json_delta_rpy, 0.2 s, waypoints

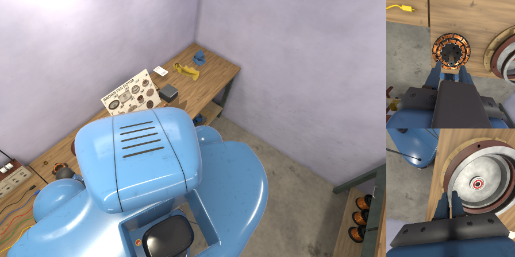R 449 -2 97, -1 0 -100, 60 80 -1, 11. L 373 295 155, 0 0 -100, 39 -92 0, 45. Base. Camera -177 44 1380, 45 -35 -83, -47 -88 11

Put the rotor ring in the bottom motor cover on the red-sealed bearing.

{"right": {"position": {"x": 5.3, "y": 2.8, "z": 1.2}, "rotation": {"roll": 0.8, "pitch": -0.8, "yaw": 0.0}, "grip": 0.00}, "left": {"position": {"x": -1.0, "y": -0.4, "z": 0.5}}, "base": {"forward": -0.1, "left": -0.1, "turn_left": 0.0}}
